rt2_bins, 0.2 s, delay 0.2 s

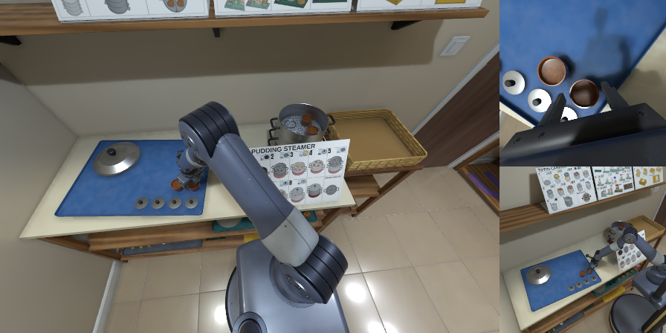R 491 374 841, 21 21 -96, 71 -70 0, 70. Base. Head -6 54. Camera 13 148 1592, 58 -6 -81, -10 -99 0

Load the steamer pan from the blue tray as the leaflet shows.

0 128 128 120 128 128 128 93 128 128 128 128 128
